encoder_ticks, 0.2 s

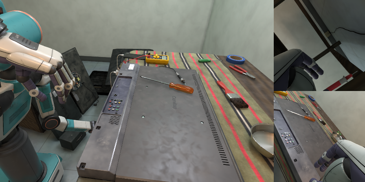R joints 129 56 -41 117 105 -112 41, 449 -211 985, 0 0 -100, 91 42 0, 24, tips 15 28 122, 21 67 123, 4 68 123, -13 68 119, -27 69 108. L joints 15 -6 40 65 -29 34 -62, 472 457 266, 47 88 -11, -88 47 0, 33, tips 15 -23 122, 21 -72 123, 4 -72 123, -13 -72 119, -27 -74 108. Torso joints 64. Camera 647 -491 1193, -5 83 -55, 100 8 3
3515,2689,1586,3374,3238,774,2516,24,15,28,122,21,67,123,4,68,123,-13,68,119,-27,69,108,2215,1982,2506,2783,1716,2435,1347,33,15,-23,122,21,-72,123,4,-72,123,-13,-72,119,-27,-74,108,64

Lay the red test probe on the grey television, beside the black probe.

3515,2689,1586,3374,3238,774,2516,24,14,28,122,21,67,123,4,67,123,-13,68,119,-27,69,108,2214,1982,2505,2784,1716,2433,1349,34,15,-24,122,21,-73,123,4,-72,123,-13,-72,119,-27,-74,108,64
